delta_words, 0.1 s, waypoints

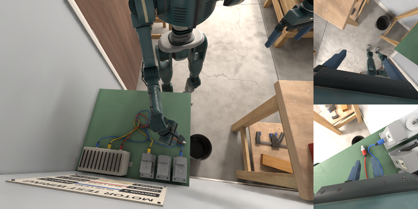R 18 757 133, 32 94 -12, -37 0 -93, 30. L 453 467 456, 0 100 0, -97 0 -22, 110. Base. Camera 838, -9 91 39, 99 10 0

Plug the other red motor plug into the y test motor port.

R right 15 down 23 away 1 ccw 10 tipright 1 open 1 L right 0 B500500500
